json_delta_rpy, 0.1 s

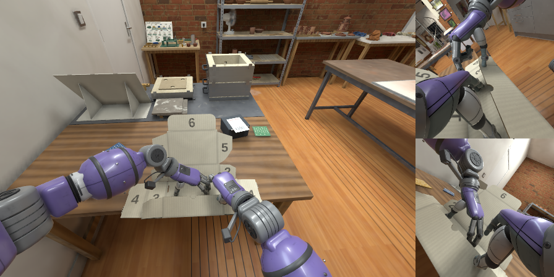R 468 -55 807, 42 18 -89, 82 34 45, 33, tips 16 13 124, 15 80 125, 6 43 74, -10 41 66. L 491 30 755, -2 -2 -100, 2 100 -2, 96, tips 15 12 123, 21 -106 124, 3 -107 125, -13 -107 122. Base. Head -4 42. Camera 171 -6 1312, 75 -6 -66, -8 -100 0

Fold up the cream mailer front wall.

{"right": {"grip": 0.18}, "left": {"middle": {"middle_x": 0.7, "middle_y": 0.9, "middle_z": 0.3}}}
